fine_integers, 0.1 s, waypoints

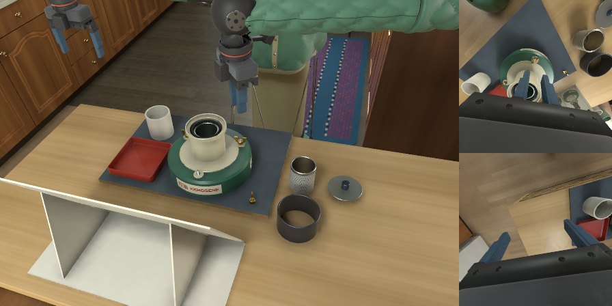R 653 -387 225, 0 0 -100, 0 100 0, 110. L 743 103 193, 0 0 -100, 73 68 0, 24. Camera 1367 336 663, -67 -29 -68, -34 94 -6
65258,-38683,22451,0,-31398,-16,11000,74303,10324,19349,12472,28792,15,2398

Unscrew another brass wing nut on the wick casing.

65263,-38658,22447,0,-31405,-1,11000,74240,10378,17979,12914,28614,19,2398
